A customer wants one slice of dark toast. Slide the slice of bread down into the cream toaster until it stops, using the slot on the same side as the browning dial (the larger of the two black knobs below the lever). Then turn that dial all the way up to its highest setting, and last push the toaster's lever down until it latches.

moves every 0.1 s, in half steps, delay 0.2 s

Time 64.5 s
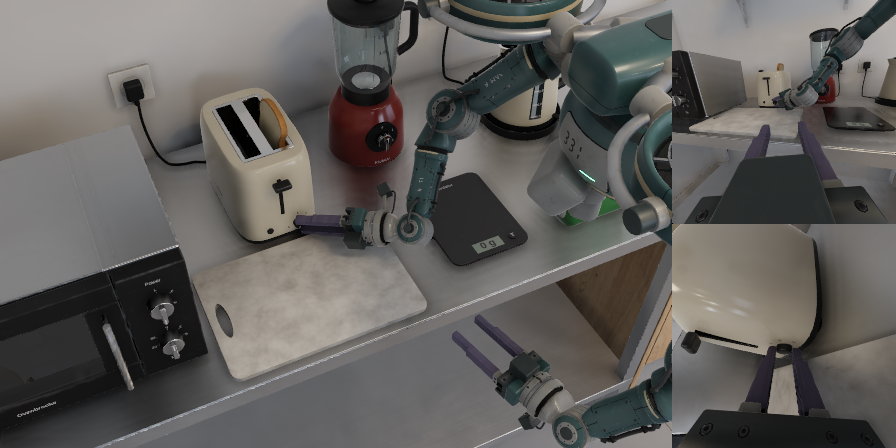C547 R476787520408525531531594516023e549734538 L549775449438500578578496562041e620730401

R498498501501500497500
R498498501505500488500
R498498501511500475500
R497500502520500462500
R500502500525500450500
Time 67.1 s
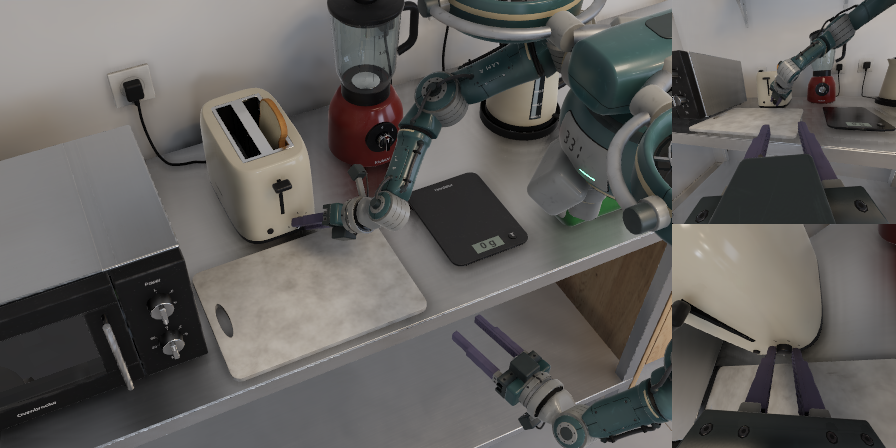C547 R476787521427555540568565534023e543724537 L550775449438500578578496562041e620730401

R496500500479500544500
R497500499481500536500
R497500499485500527500
R498500501492500514500
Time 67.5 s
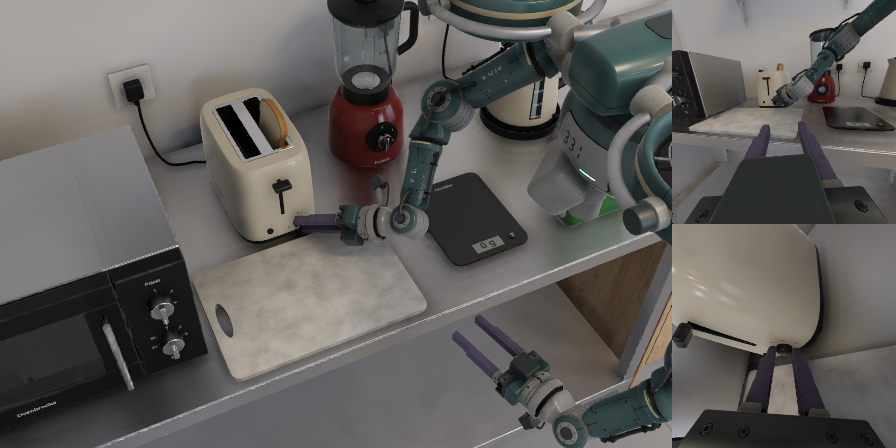C547 R476787520412534533543588522023e547731539 L550775449438500578578496562041e620730401

hold
hold
R498500501500500500504
hold
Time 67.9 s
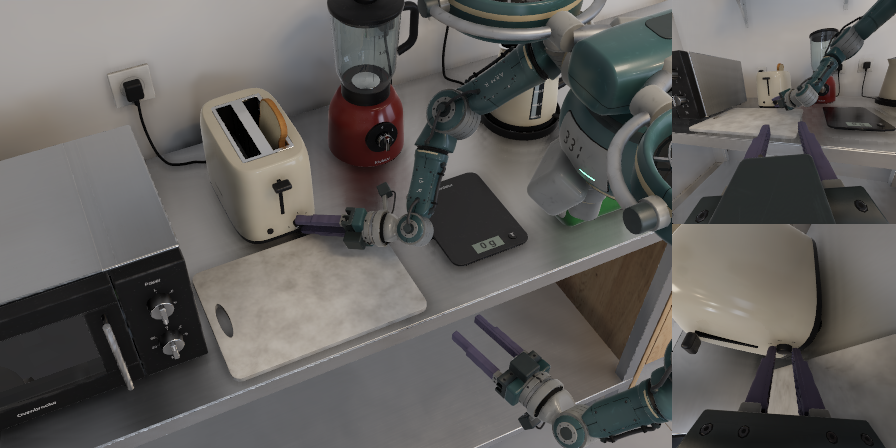C547 R476787520408525531531594515023e549734538 L549775449438500578578496562041e620730401

hold
hold
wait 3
R506496494
R515492490500500500480
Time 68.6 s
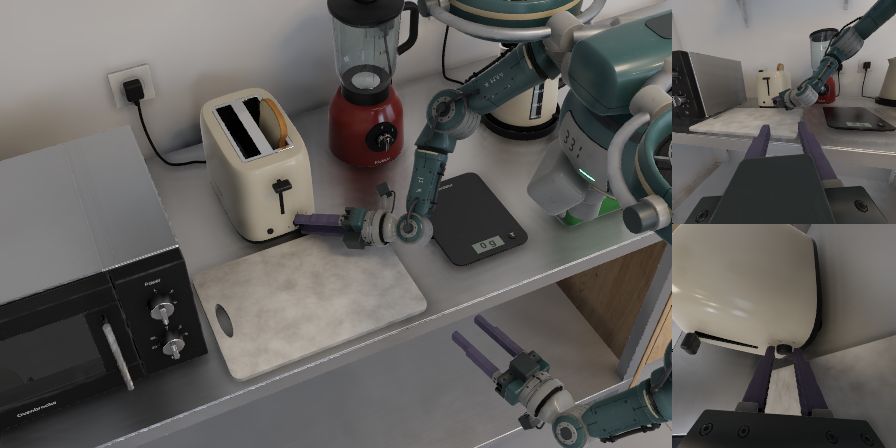C547 R476787521408525531531594515027e549734538 L549775449438500578578496562041e620730401

R523482483503500496500
R524472477506500490500
R513458474510500476500
R497446474516500463500e464444506
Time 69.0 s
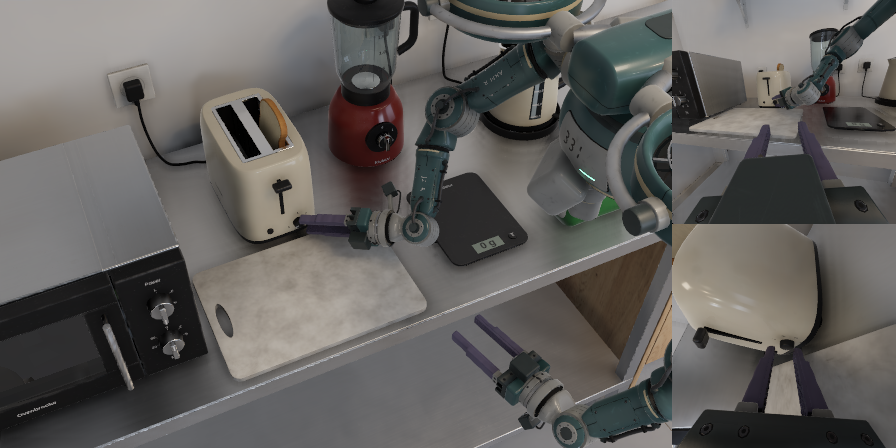C547 R479785518409527531533593517027e549733538 L549775449438500578578496562041e620730401

R482436476523500451500
R476430477528500443500
R474430478527498442500
R477426479526498444500
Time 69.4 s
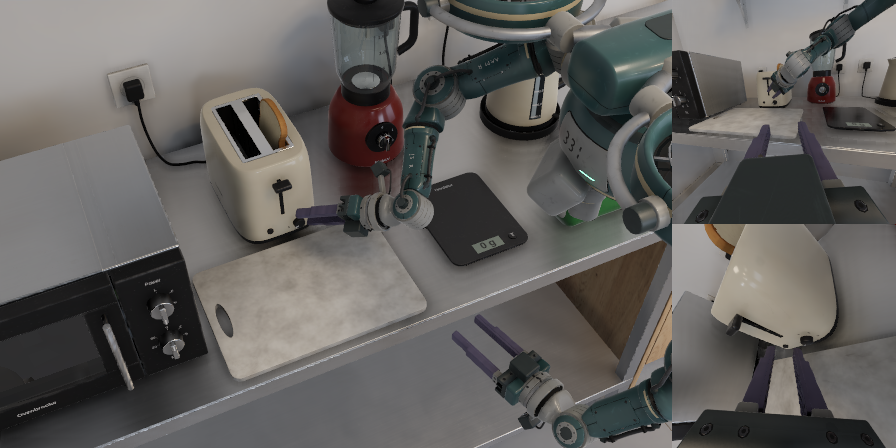C547 R478773513419546536557578527022e542723539 L549774449438500578578496562041e620730401

R480424488522498453500
R482426501517498465500
R481440520509498479500
R481460531504500491500
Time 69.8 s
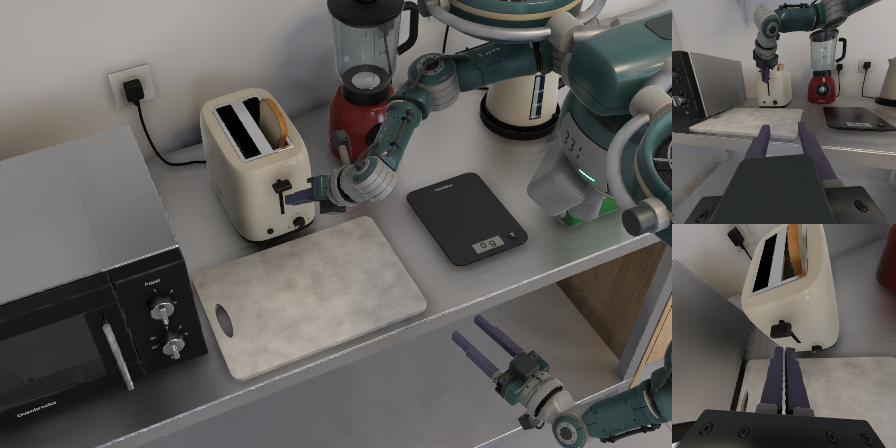C547 R474758510439565545579547539003e538710531 L549774449438500578578496562041e620730401

R483494535
R485522527
R493546516
R497556506
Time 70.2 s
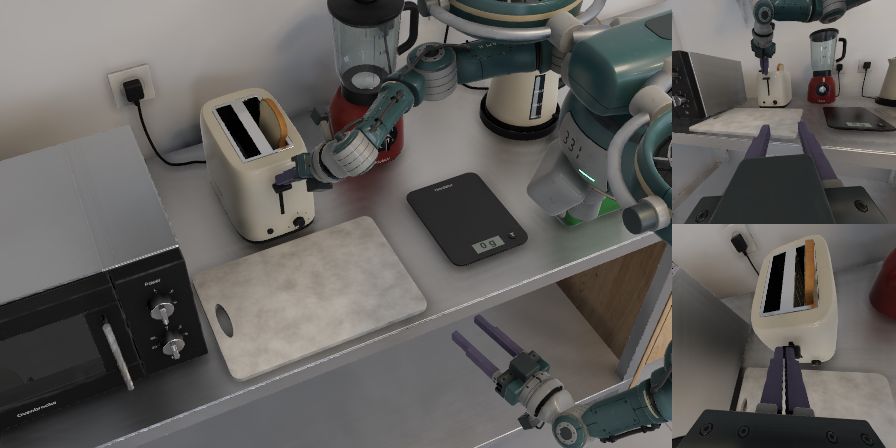C547 R470752515444568547582540540003e537705531 L549775449438500578578496562041e620730401

R501560502
R501558502
R501552502
R501542502
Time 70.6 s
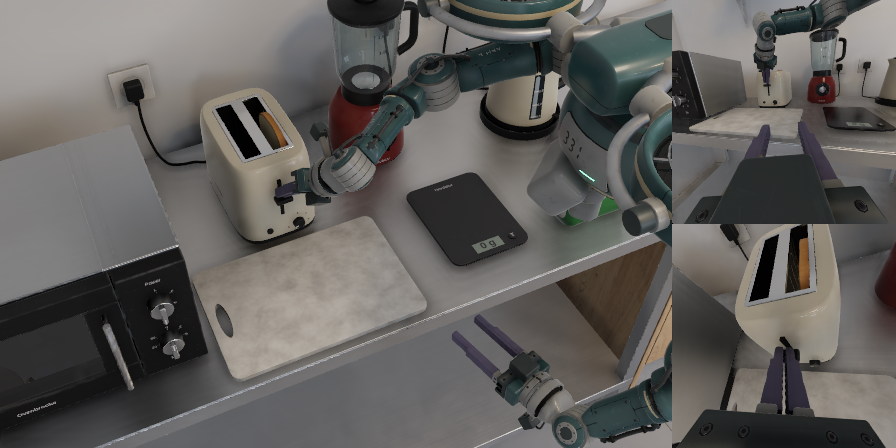C547 R469763517443568547582541540003e538710530 L549774449438500578578496562041e620730401

R501530502
R500518500
R499506498
R499502498
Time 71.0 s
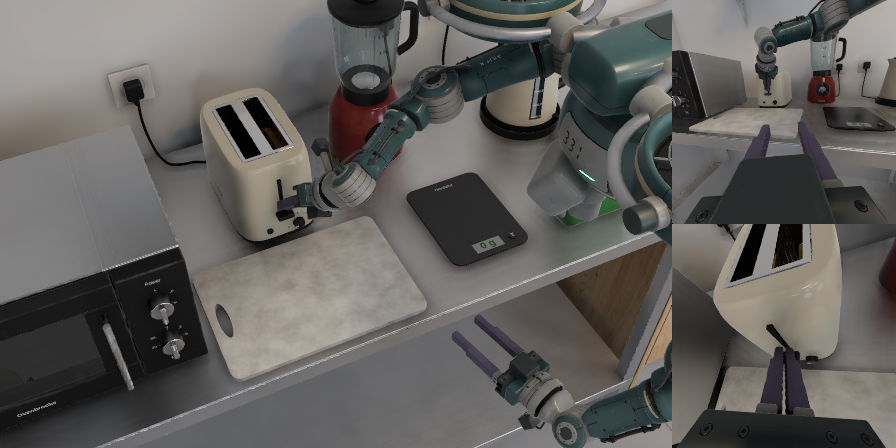C547 R469771517443568547582541540003e540714527 L549775449438500578578496562041e620730401

hold
hold
R502494495
R507486487500500500540
R513472474500500500540
